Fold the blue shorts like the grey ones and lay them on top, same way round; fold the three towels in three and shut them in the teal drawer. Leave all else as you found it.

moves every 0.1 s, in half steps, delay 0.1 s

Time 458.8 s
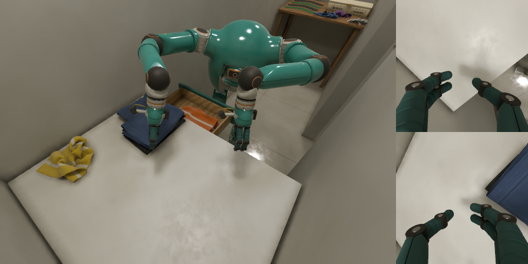C550 R453630351482594471488527596030t500476646i512523646m488523646e450585440 L536630347499596472501528596037t500527645i512474647m488474647e604582395

R423506513498496513500
R423508513501496513500
R422510515501496513500
R422510515500496514500
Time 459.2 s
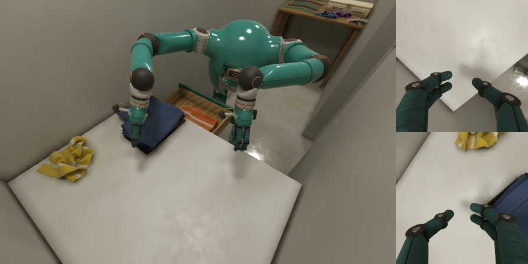C550 R436632354474592470482526595030t500476646i512523646m488523646e445586445 L536630347499596473501528596037t500527645i512474647m488474647e604582395

R421510516500496514500
R423510517503496514500
R424512516507496515500
R425514517507496515500
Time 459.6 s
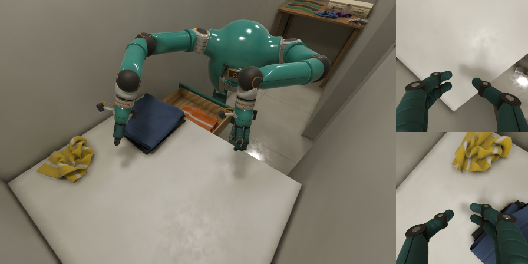C550 R418635358465589471476521595030t500476646i512523646m488523646e441588448 L536630347499596472501528596037t500527645i512474647m488474647e604582395

R428518516507496515500
R427520518507496515500
R433522517507496515500
R434524518507496515500
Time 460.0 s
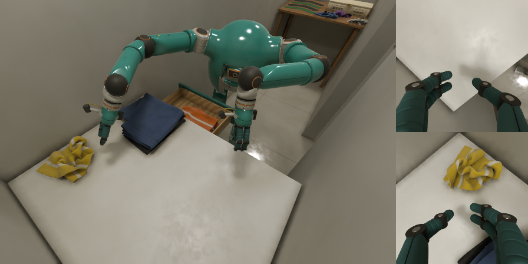C550 R402639362456586475472514595030t500476646i512523646m488523646e440590449 L536630347499596472501528596037t500527645i512474647m488474647e604582395

R437524518507496515500e497506498
R437524518507498515500
R443522517507498512500
R445524516505496511500
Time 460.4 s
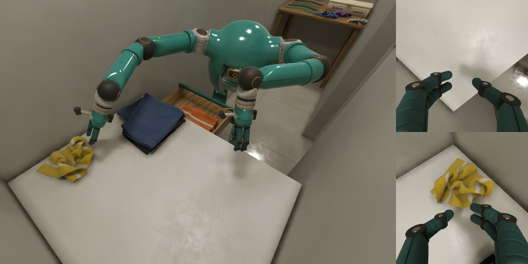C550 R388644365449583478468505595030t500476646i512523646m488523646e439593449 L536630347499596472501528596037t500527645i512474647m488474647e604582395

R448522515505496511500
R454520514505498511500
R473512508
hold
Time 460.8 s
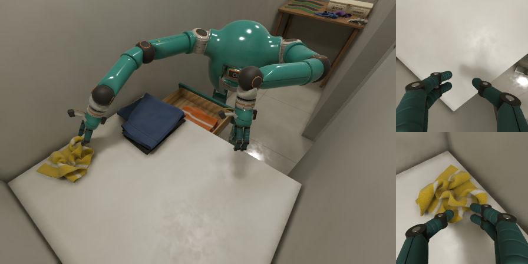C550 R379648368444580479466500594030t500476646i512523646m488523646e439596449 L536630347499596472501528596037t500527645i512474647m488474647e604582395

R500500500502500501500
hold
R500500500500500500500
R499500502t500503500i500497500m500497500
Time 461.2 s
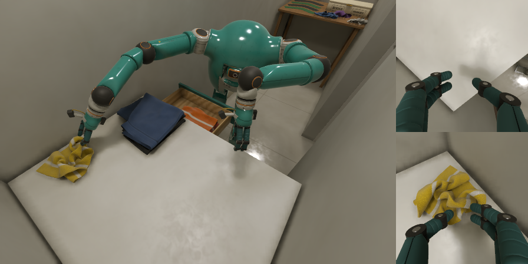C550 R379648368443580480466500594030t500476646i512523646m488523646e439596448 L536630347499596472501528596037t500527645i512474647m488474647e604582395

R495504507501500498500t500506498i500496499m500496499
R489506512504498498500t500503500i500498500m500497500
R486506517506498499500t500507498i500495499m500495499
R485508519506498499500t500499501i500501501m500501501
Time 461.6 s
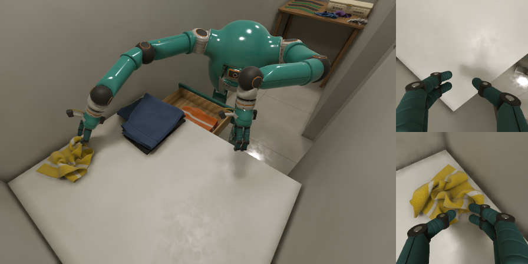C550 R377649370444581481465498594022t500481645i512520646m488519646e439597449 L536630347499596472501528596037t500527645i512474647m488474647e604582395

R484510520508496498500i500501501m500501501
R482508519508496498500
R482508519507498497500
R483510522507498497500
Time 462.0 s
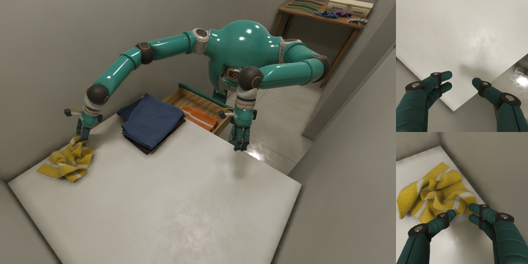C550 R373651375446583484463493593024t500479646i512520647m488520647e438598450 L536630347499596472501528596037t500527645i512474647m488474647e604582395

R483510522507496500500
R485508519506496499500
R486506517506498499500
R487506515506498499500
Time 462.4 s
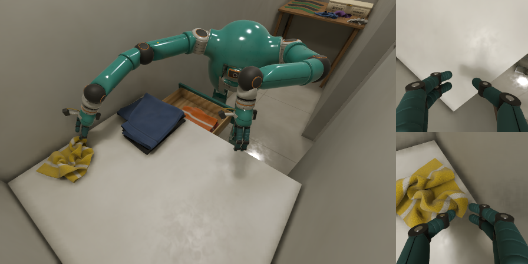C550 R370653379447584487461489591024t500479646i512520647m488520647e437599451 L536630347499596472501528596037t500527645i512474647m488474647e604582395

R492504509
hold
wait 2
R500504500
R497508501
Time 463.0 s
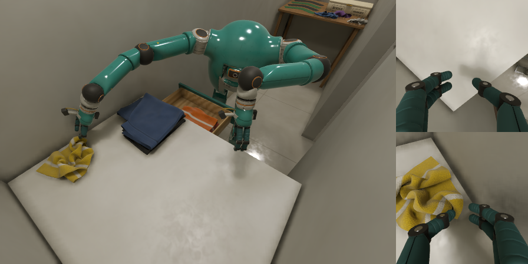C550 R368654380447584487460488591024t500479646i512520647m488520647e437599451 L536630347499596472501528596037t500527645i512474647m488474647e604582395

R497510501
R497510501
R497510501
R498510499
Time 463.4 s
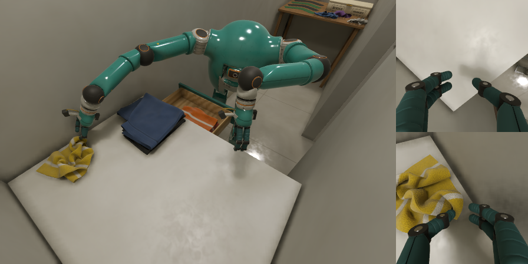C550 R368656381447584488460488591024t500479646i512520647m488520647e437601451 L536630347499596472501528596037t500527645i512474647m488474647e604582395

R498512499
R497512501503500499500
R497512501
R498510499
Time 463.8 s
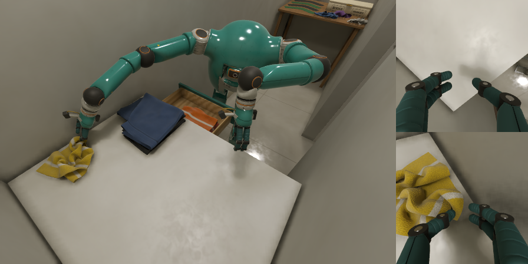C550 R367658380448584488460488591024t500479646i512520647m488520647e438603449 L536630347499596472501528596037t500527645i512474647m488474647e604582395

R498510499
R500512500
R500512500
R497510501
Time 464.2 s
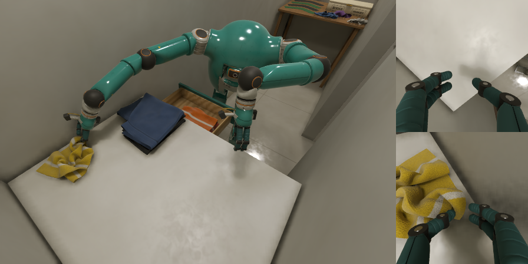C550 R367661380448584488460488591024t500479646i512520647m488520647e439604448 L536630347499596472501528596037t500527645i512474647m488474647e604582395

R498512499
R500512500
R501510498
R500510500
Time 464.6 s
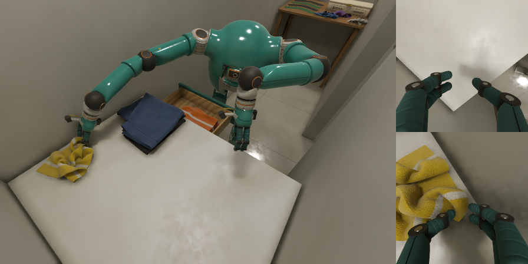C550 R367663380447584488460488591024t500479646i512520647m488520647e440606448 L536630347499596472501528596037t500527645i512474647m488474647e604582395

R501510498
Rt500499500
R500500500
hold
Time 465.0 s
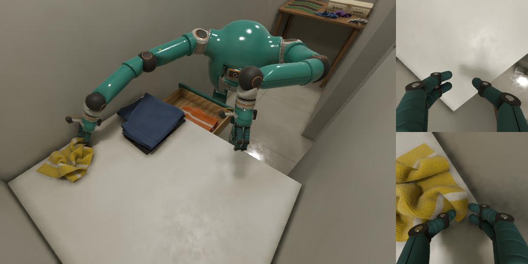C550 R367664380447584488460488591023t500480645i512520647m488520647e440606448 L536630347499596472501528596037t500527645i512474647m488474647e604582395

Rt500498501
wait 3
Rt500504500i500494500m500494500
R501500498t500505500
R502500497t500505500i500494500m500494500
